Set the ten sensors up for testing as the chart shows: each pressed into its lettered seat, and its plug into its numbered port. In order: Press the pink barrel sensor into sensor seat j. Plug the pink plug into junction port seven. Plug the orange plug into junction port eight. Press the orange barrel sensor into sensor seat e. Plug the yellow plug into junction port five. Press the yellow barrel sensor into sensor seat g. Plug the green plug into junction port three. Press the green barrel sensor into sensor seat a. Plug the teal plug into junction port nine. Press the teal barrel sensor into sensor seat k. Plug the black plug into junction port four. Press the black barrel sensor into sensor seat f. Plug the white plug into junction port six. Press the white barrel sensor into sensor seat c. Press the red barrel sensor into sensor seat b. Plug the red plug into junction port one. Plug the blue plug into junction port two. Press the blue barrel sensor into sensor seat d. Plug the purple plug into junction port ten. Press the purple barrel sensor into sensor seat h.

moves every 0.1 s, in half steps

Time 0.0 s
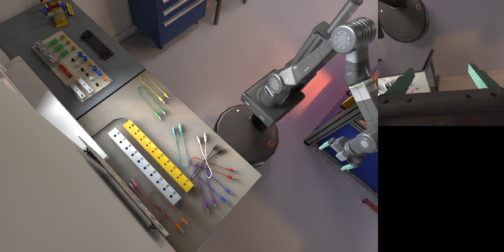C567 R671747318500600500564500423110e649649400

R498498501
B502497501
R498500501 B507489502
B513479504
R492498503 B520468507
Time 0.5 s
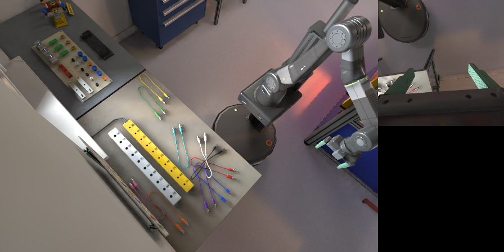C567 R668747320500600500565500424110e644649401

B526459509
B531453510
B533448511
B535445512
B535445513
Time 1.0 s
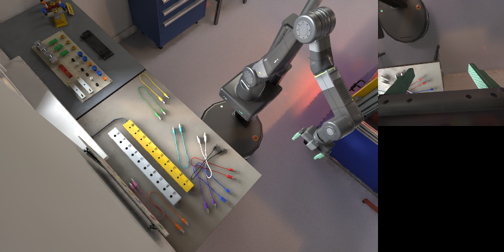C567 R643747330500600500568500426110e617649410

B535447512
B532450511
B528456509
B522464508
B517474506
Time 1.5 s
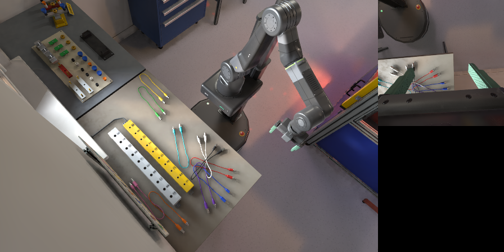C567 R618747338500600500570500429110e590649417

B510484504
hold
hold
hold
hold
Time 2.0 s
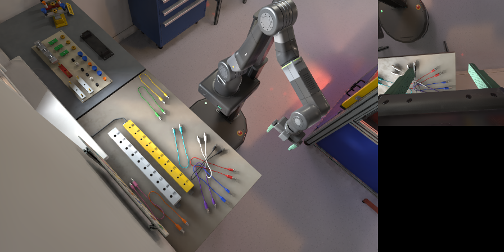C567 R615747339500600500571500429110e586649418

hold
R468510494500490503460
R435522487500476507460
R403532481503466510460
R383536481504458515500
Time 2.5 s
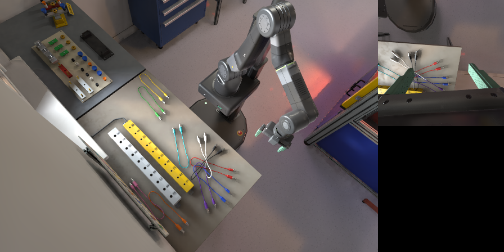C567 R603751337496600501581504441110e584650416

R372540487506454515500
R372538494509452516460
R371536492511452514461
R372536490510450513500
R371534482511450512500
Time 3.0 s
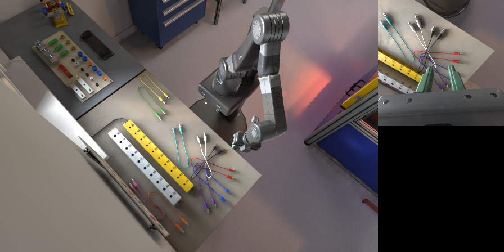C567 R570761333483598504597517481031e579652407

R373530478513452510500
R374528470512456509500
R375528464510458510500
R377526460509460508500
R379524459509462508500
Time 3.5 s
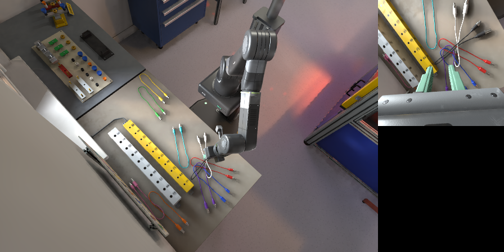C567 R537769325474596506594524523031e570657393

R376524459509464508500
R376524459508468507500
R377524460506470508500
R377524463506472508500
R377528470506472508500
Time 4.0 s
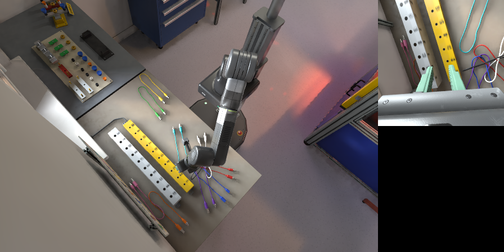C567 R501777313467594505581526553031e555667379

R373530476507474510500
R374532483509476508500
R375536484509476508500
R377542490509476508500
R381548492508478507500
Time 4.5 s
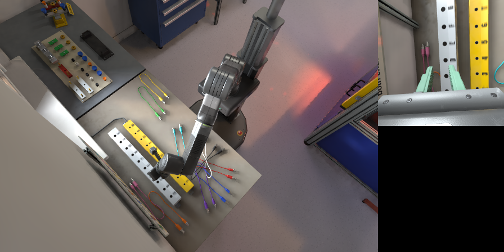C567 R468788309460591505565525572031e538681369

R390560488506484505500
R404572483505488506500
R431574479
R457564480
R480538487498500501500
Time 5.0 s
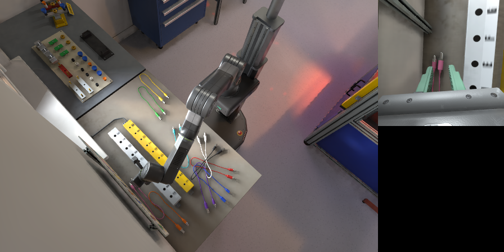C567 R449805304457590505559524577031e524701361

hold
hold
hold
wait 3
R501496502
hold
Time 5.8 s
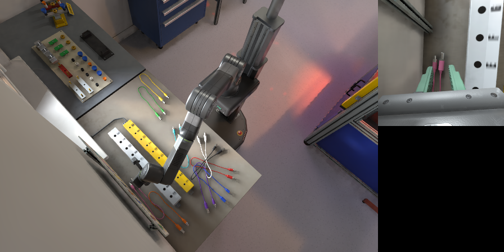C567 R449806304457590505559524577031e524702360

hold
hold
R522496486497502502481
R541496469494504505500
R553494460492504506500
R545498466492504503500
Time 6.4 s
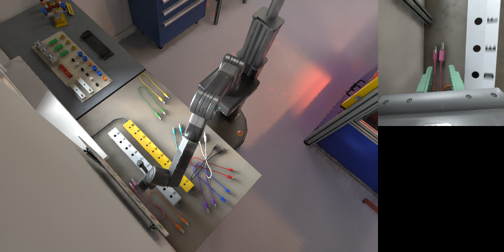C567 R456805298454589503560529575030e528701358

R519520485499502498500
R489544508507500492500
R475556519510500490500
R475552519510500490500
R480538510508500491500
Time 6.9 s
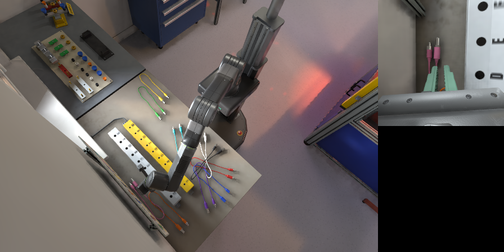C567 R454816299460591507562521575012e525710354

R486524498508500491500
R488518491508500491500
R490520490508500491500
R488518491508500491500
R488516491508500491500
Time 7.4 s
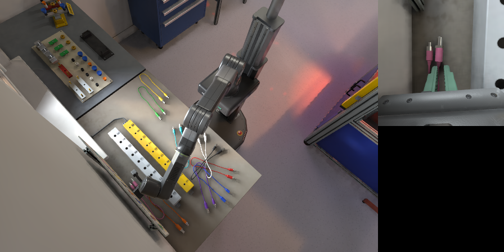C567 R451822297467593515563510577012e521723351

R494512495
R500508500502500499514
hold
R501500502
hold
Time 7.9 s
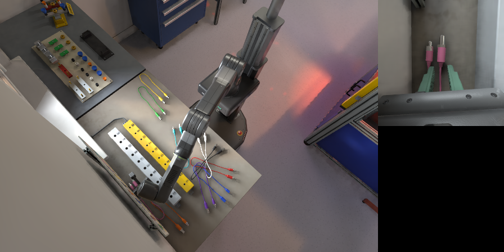C567 R450824296469594517564507577026e520729350

R498498504
R491498512
R485498519
R481498522
R481496522
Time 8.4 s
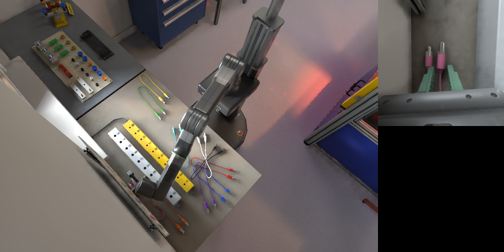C567 R447824298469594517564507577026e519728351

R481498522
R481498522
R489498516
hold
R501498502
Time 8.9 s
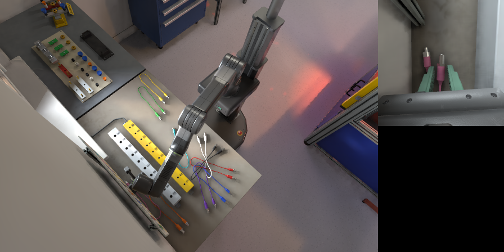C567 R444824302469594517564507577026e516726353

hold
R501500502500500500474
hold
hold
hold
